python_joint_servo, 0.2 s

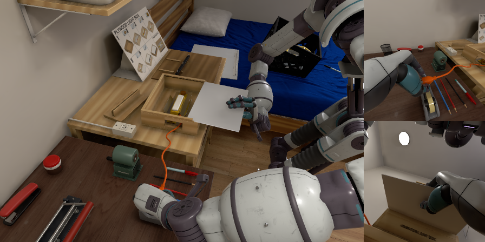R joints 58 25 -111 103 -115 -93 108, 403 131 84, 89 41 21, -23 1 97, 0, tips 21 47 153, 34 67 154, 8 64 155. L joints 66 97 -76 87 165 -34 -50, 543 663 92, 7 -53 -84, -100 -4 -6, 10, tips 22 -35 153, 24 -75 155, 9 -56 78. Torso joints 477. Base. Camera 379 1039 764, 20 -72 -66, -95 -30 4
right.servo_j([1.018, 0.428, -1.936, 1.805, -2.012, -1.624, 1.881])
right.gripper.move(0.000)
right.move_thumb(0.021, 0.047, 0.153)
right.move_index(0.034, 0.067, 0.154)
right.move_middle(0.008, 0.064, 0.155)
left.servo_j([1.143, 1.685, -1.334, 1.527, 2.878, -0.593, -0.865])
left.gripper.move(0.010)
left.move_thumb(0.022, -0.035, 0.153)
left.move_index(0.024, -0.075, 0.155)
left.move_middle(0.009, -0.056, 0.078)
torso.move(0.477)
base.move(0.000, 0.000, 0.000)

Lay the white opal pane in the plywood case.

right.servo_j([1.032, 0.437, -1.935, 1.798, -2.011, -1.620, 1.911])
right.move_thumb(0.022, 0.077, 0.140)
right.move_index(0.031, 0.054, 0.149)
right.move_middle(0.007, 0.047, 0.145)
left.servo_j([1.144, 1.685, -1.335, 1.526, 2.879, -0.595, -0.866])
left.gripper.move(0.000)
left.move_thumb(0.025, -0.058, 0.146)
left.move_index(0.028, -0.053, 0.147)
left.move_middle(0.009, -0.055, 0.079)
